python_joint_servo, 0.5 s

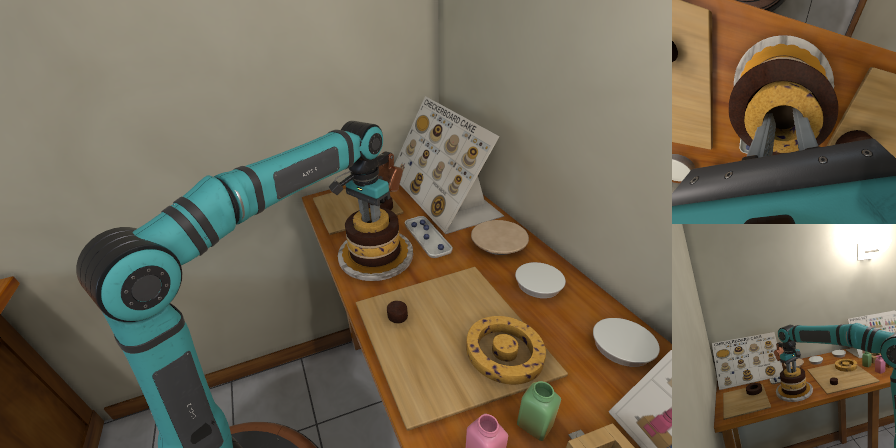R joints 2 1 95 0 84 5, 672 -17 125, 0 0 -100, 11 99 0, 26. Base. Camera 39 -569 702, 56 61 -56, 65 -74 -16
arm.servo_j([0.026, 0.023, 1.651, -0.004, 1.467, 0.081])
arm.gripper.move(0.026)
base.move(0.000, 0.000, 0.000)

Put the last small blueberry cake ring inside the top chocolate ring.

arm.servo_j([0.026, 0.024, 1.674, -0.003, 1.442, 0.082])
arm.gripper.move(0.029)
